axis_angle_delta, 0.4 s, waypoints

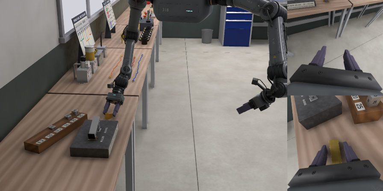R 331 -323 24, 77 -5 -64, -6 -100 0, 52. L 416 417 201, -26 -72 -64, -94 35 0, 56. Base. Camera 2002 509 871, -87 -32 -37, -35 94 0

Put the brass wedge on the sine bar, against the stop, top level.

right position: 0.1 0.0 -0.2; gripper: 1.5
left position: 0.0 0.0 0.0
base: 0.0 0.0 0.0
